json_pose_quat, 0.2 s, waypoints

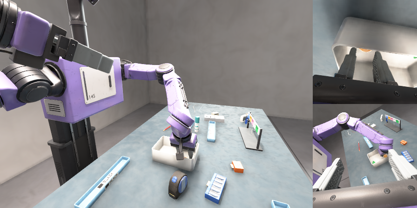R 368 -273 1228, 20 91 -36, 94 -28 -20, 94. L 513 36 836, 3 43 -90, -100 7 0, 36. Base. Camera 616 -519 1223, -37 88 -28, 92 38 -2
{"right": {"position": [0.368, -0.273, 1.228], "rotation": [0.401, -0.694, -0.444, -0.401], "gripper": 0.094}, "left": {"position": [0.513, 0.036, 0.836], "rotation": [0.163, -0.665, 0.713, 0.153], "gripper": 0.036}, "base": [0.000, 0.000, 0.000]}

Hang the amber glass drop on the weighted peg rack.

{"left": {"position": [0.512, 0.038, 0.826], "rotation": [0.143, -0.669, 0.717, 0.133]}}
